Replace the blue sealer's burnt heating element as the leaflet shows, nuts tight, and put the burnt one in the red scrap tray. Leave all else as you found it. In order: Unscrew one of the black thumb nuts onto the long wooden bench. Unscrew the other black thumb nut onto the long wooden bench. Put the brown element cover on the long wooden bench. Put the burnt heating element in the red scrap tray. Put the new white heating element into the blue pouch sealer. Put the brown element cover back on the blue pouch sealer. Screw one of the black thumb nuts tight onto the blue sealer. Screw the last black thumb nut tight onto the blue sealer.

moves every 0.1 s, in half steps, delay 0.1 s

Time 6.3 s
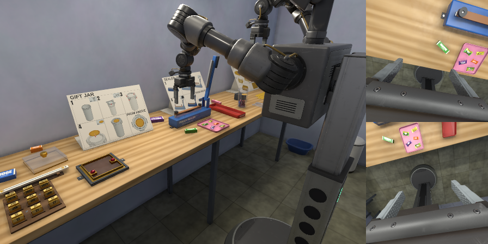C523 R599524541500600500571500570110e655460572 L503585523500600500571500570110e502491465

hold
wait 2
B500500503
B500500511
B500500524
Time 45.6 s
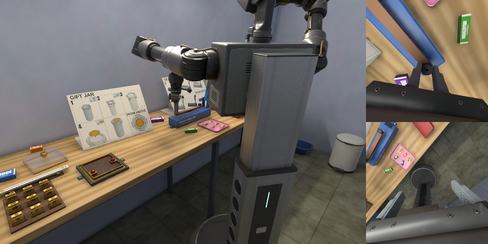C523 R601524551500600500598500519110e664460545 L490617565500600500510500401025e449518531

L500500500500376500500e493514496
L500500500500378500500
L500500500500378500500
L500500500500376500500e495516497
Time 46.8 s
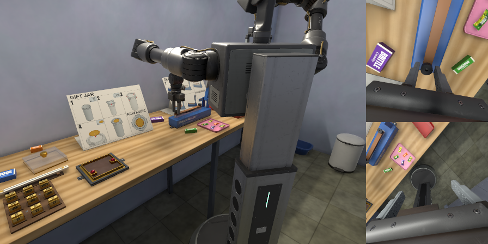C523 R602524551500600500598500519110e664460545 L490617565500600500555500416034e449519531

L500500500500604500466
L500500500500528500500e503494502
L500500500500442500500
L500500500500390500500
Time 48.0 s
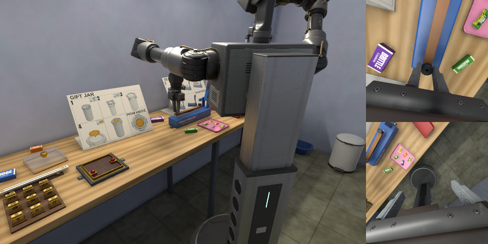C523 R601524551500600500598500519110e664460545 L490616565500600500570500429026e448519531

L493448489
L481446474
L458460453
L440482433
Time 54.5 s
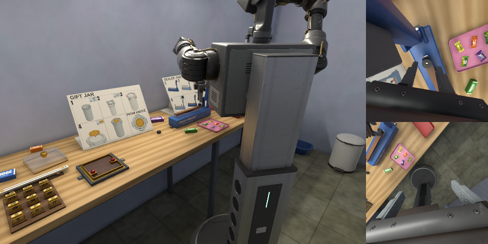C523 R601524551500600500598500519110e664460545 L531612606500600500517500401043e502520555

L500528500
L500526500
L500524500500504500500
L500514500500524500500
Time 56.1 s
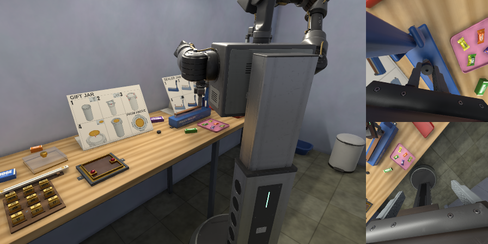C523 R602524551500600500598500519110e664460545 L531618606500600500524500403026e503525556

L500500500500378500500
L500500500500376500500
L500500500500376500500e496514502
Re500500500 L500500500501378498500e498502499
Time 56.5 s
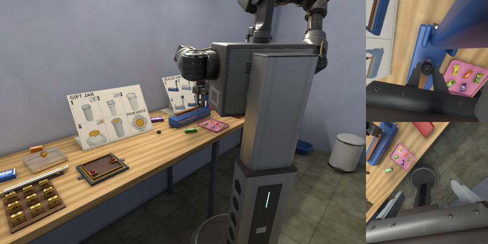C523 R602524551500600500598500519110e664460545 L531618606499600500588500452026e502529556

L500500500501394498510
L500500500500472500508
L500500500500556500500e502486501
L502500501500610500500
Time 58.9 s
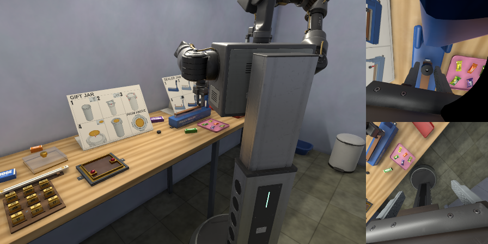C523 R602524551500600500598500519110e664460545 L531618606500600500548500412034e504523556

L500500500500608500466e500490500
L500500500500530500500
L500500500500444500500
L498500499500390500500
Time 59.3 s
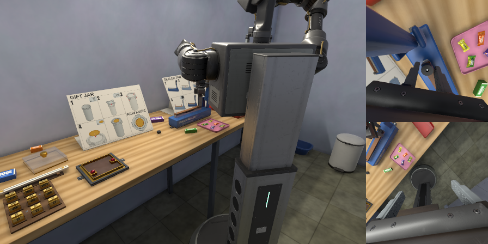C523 R602524551500600500598500519110e664460545 L531618606500600500523500403024e503524556

L500500500500378500500
L500500500500376500500
L500500500500376500500e498518499
L500500500500376500500e500506500
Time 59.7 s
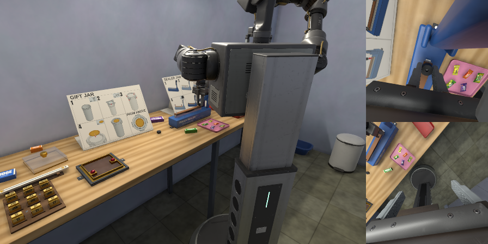C523 R602524551500600500598500519110e664460545 L531618606500600500588500452024e502529556

L500500500502394501510e499500502
L500500500502470501500
L500500500500556500500
L500500500500610500500e504474500
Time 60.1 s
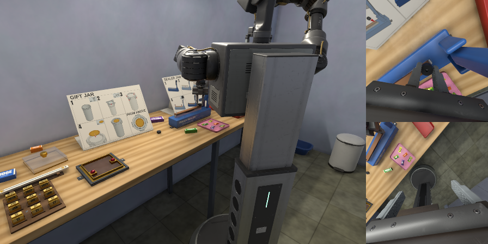C523 R602524551500600500598500519110e664460545 L531618606500600500597500477034e502528556

L500498500500624500500
L498498499500624500500
L500498500500622500500
L500500500500622500500
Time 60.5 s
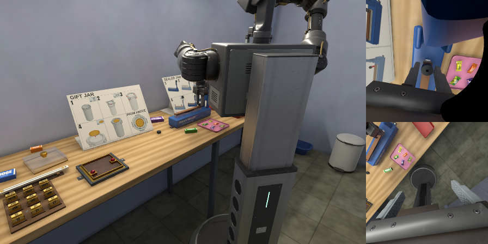C523 R602524551500600500598500519110e664460545 L531618606500600500548500412034e504523556

L500500500500608500466e500492500
L500500500500530500500
L500500500500442500500
L500500500500390500500
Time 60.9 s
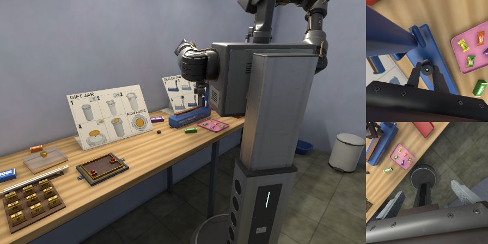C523 R602524551500600500598500519110e664460545 L531618606500600500523500403025e504523556

L500500500502378501500
L500500500502376501500
L500500500500376500500e497518501
L500500500500376500500e500508500
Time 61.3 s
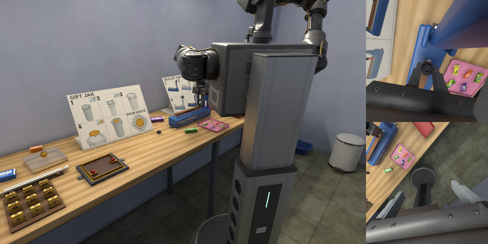C523 R602524551500600500598500519110e664460545 L531618606500600500588500452025e502529556

L500500500500386500500e500502500
L500500500500424500500
L500500500500466500500
hold
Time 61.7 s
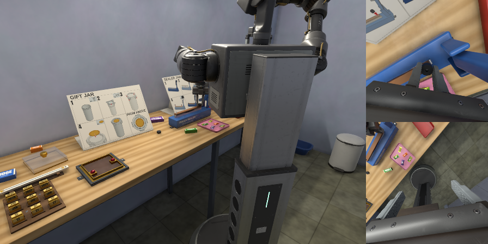C523 R602524551500600500598500519110e664460545 L531618606500600500600500505025e502529556

hold
L500500500500548500510
R498500499 L500500500500594500509
L500500500500620500500
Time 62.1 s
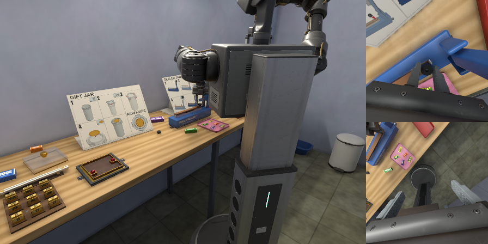C523 R602524551500600500598500519110e664460545 L531618606500600500597500476035e502528556

L500498500500622500500e507466500
L498498499500624500500
L500498500500622500500
L501500498500622500500e503488499
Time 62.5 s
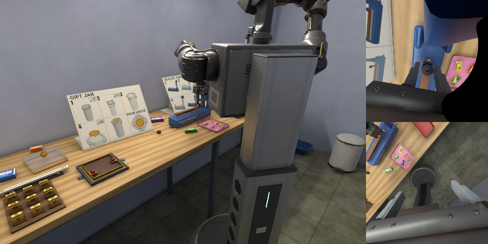C523 R601524550500600500598500519110e664460545 L531618606500600500547500412034e504522556

L500500500500606500466e496500500
R500500500 L500500500500530500500
L500500500500444500500
L500500500500390500500
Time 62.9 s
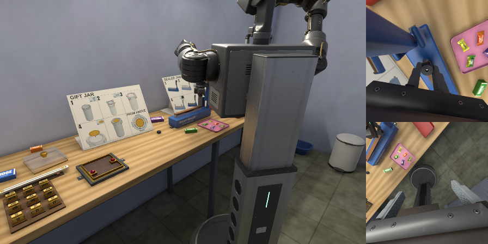C523 R601524551500600500598500519110e664460545 L531618606500600500523500403026e503524556

L500500500500378500500
L500500500500376500500
L498500499501376498500e490516501
Re501500498 L498500499500376500500e496504500
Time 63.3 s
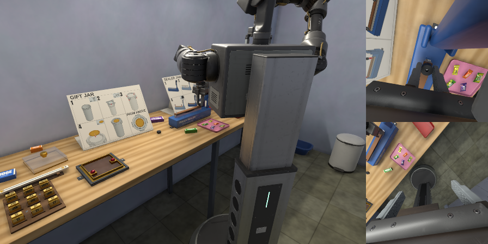C523 R601524551500600500598500519110e664460545 L531618606500600500587500452026e502529556

L500500500500392500510e499496502
L500500500500468500508
L500500500500556500500
L500500500500608500500
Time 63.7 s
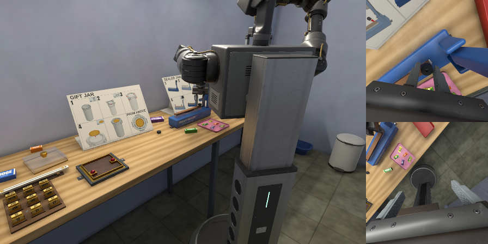C523 R601524550500600500598500519110e664461544 L531618606500600500597500476034e502528556

L500500500500622500500e507468500
L500500500500624500500
L498500499500624500500
L501500498500624500500e503488499
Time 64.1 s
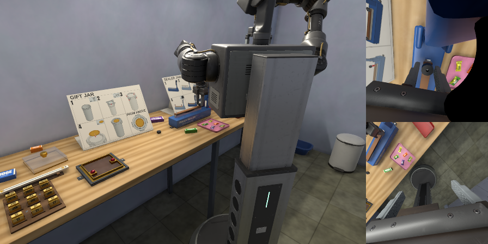C523 R602524550500600500598500519110e664460544 L531618606500600500548500412034e504522556

R500500500 L500498500500608500466
L500500500500530500500
L500500500500444500500
L500500500502390501500
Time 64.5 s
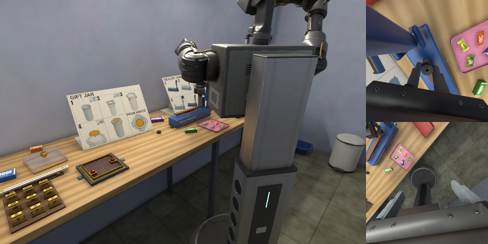C523 R602524550500600500598500519110e664460544 L531618606500600500523500403026e504523556

L500500500502376501500
L500500500502376501500
L500500500501376498500
L500500500503376499500e490516501
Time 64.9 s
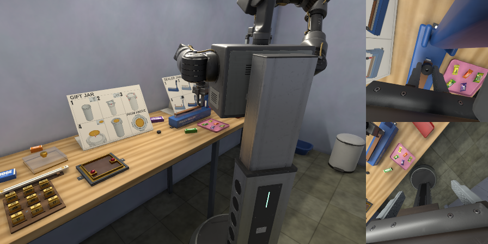C523 R601525551500600500598500519110e664460544 L531618606500600500588500452025e502529556

L500500500502392501510e499498502
L500500500500470500509
L500500500500556500500
L501500503500608500500e506470501
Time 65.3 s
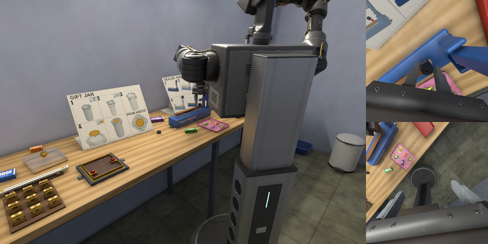C523 R602524550500600500598500519110e664460544 L531618606500600500597500476034e502528556

L499500502500622500500
L500498500500624500500
L501500498500622500500
L500500500500622500500e503490499
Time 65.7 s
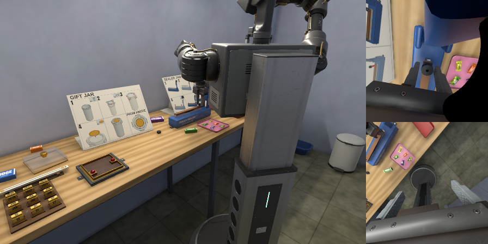C523 R602525551500600500598500519110e664460545 L531618606500600500547500412034e504522556

L498500499500608500466e496500500
L500500500500530500500
L500500500500444500500
L500500500500390500500
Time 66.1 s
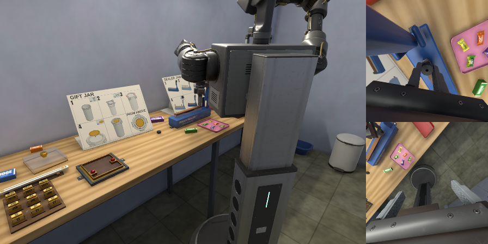C523 R601524551500600500598500519110e664460545 L531618606500600500523500403025e503524556

L500500500502376501500
L500500500502376501500
L500500500501376498500e496518500
Re500498500 L500500500501376498500e497506501
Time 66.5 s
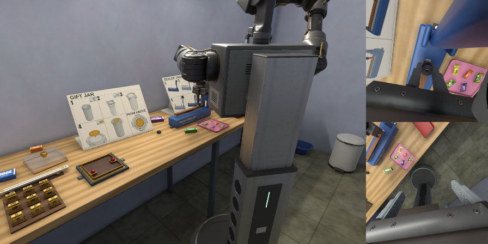C523 R602524551500600500598500519110e664460545 L531618606499600500588501452024e502529556

L500500500501392498510e497496498
Re499510490 L500500500500470500500
L500500500500556500500
L500500500500610500500e505472499
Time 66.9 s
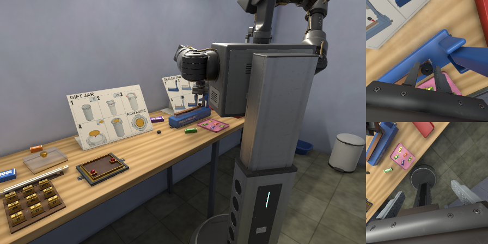C523 R602525551500600500598500519110e664460544 L531618606500600500597500476034e502528556

L500496500500622500500
L501500498500622500500
L500500500500624500500
L500500500500622500500e507490500
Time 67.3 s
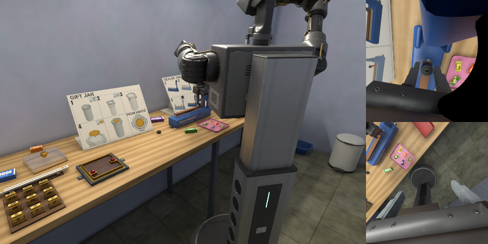C523 R602524550500600500598500519110e664460544 L531618606500600500547500412034e504522556

L500500500500606500466
L500500500500530500500
L500498500500444500500
L500500500500390500500
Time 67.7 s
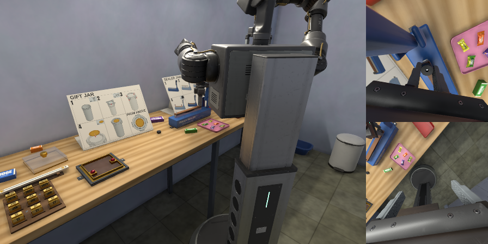C523 R602525551500600500598500519110e664460544 L531618606500600500523500403025e504523556

L500500500500376500500
L500500500500378500500
L500500500500376500500e493520503
L500500500502376501500
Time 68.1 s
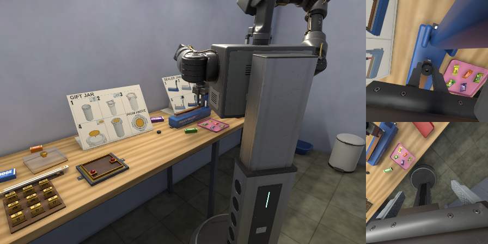C523 R601524551500600500598500519110e664460544 L531618606500600500588500452025e502528556

L500500500502392501510e499500502
L500500500500470500500
L500500500500558500500
L500500500500610500500
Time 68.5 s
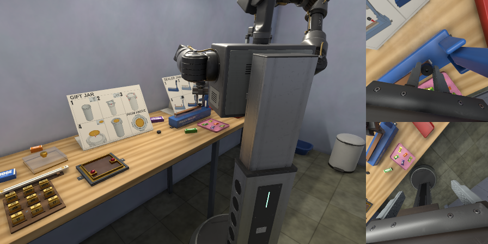C523 R601524551500600500598500519110e664460545 L531618606500600500597500476035e502527556

L500498500500622500500e505466499
L500498500500624500500
L498498499500622500500
L501498498500622500500e503488499
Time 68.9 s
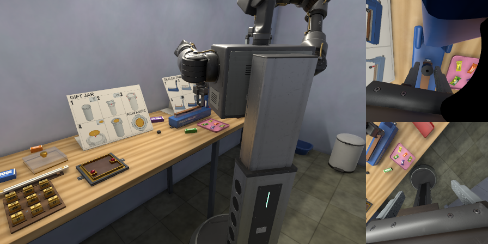C523 R602524550500600500598500519110e664460544 L531618606500600500547500412035e504522556

L500500500500608500465e497504501
L500502500500528500500
L497502501500442500500
L500500500500390500500
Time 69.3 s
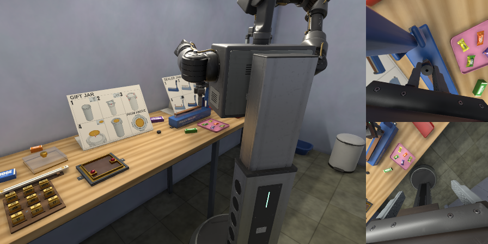C523 R602524550500600500598500519110e664460544 L531618606500600500522500403025e503524556

L500500500500376500500
L500500500500376500500
L500500500500376500500e497518501
L500502500500376500500e500506500
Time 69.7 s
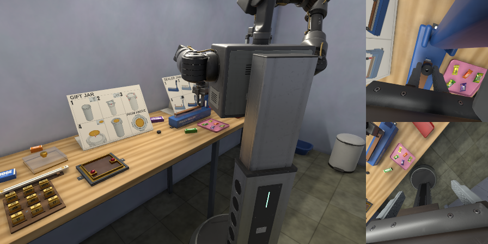C523 R601524551500600500598500519110e664460544 L531618606500600500588500452025e502529556

L500502500500384500500e500502500
L500502500500422500500
hold
L500502500500494500500
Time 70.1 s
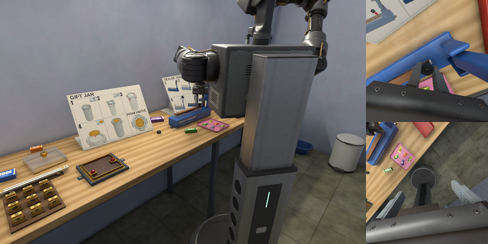C523 R602524550500600500598500519110e664460544 L531618606500600500600500505025e502529556

hold
hold
L500502500500546500510
L500500500500594500509
L500500500500622500500e507468500
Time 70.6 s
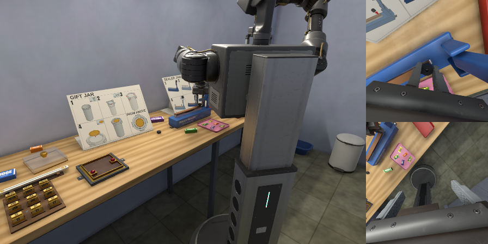C523 R602524550500600500598500519110e664460544 L531618606500600500599500487025e502528556

L500500500500624500500
L500498500500622500500
L498500499500622500500
L500498500500622500500e503484499
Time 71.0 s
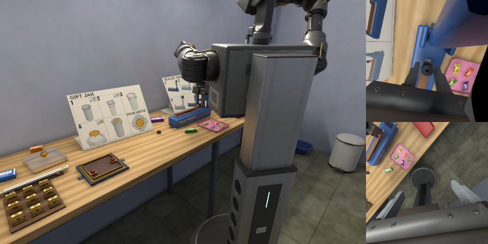C523 R602525551500600500598500519110e664460544 L531618606500600500556500417034e504522556

L500500500500608500466
L500498500500530500500e493508500
L500500500502444501500
L500500500502390501500
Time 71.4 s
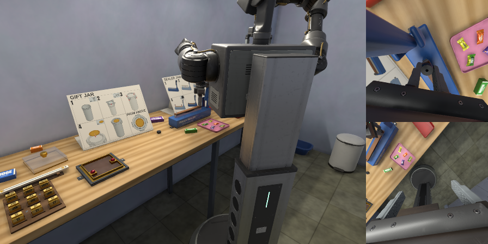C523 R602525551500600500598500519110e664460544 L531618606500600500514500401025e503523556

L500500500500378500500
L500500500501374498500
L500500500501376498500e490514501
L500500500500378500500e498504503
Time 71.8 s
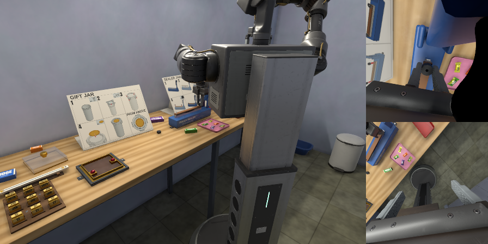C523 R602524551500600500598500519110e664460544 L531618606500600500582500443025e502529556

L500500500500394500510e502496501
L500500500500470500509
L500500500500556500500
L500500500500608500500
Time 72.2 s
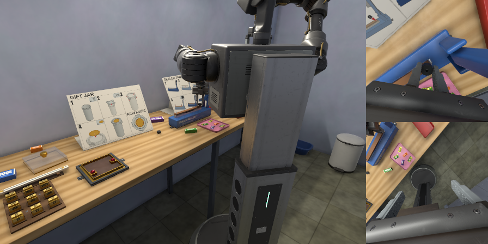C523 R602524551500600500598500519110e664460544 L531618606500600500599500485035e502527556

L500500500500624500500e510468499
L500498500500624500500
L498498499500624500500e505476499
L501498498500622500500e503492499
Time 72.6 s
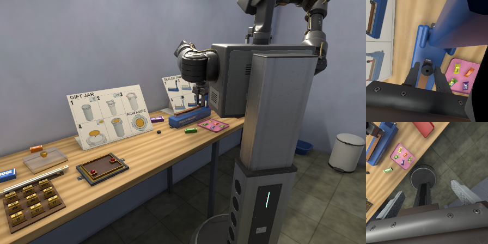C523 R602524550500600500598500519110e664460544 L531618606500600500556500417034e504522556

L500500500500606500466e500500500
L500500500500530500500
L500500500500444500500
L500500500500390500500
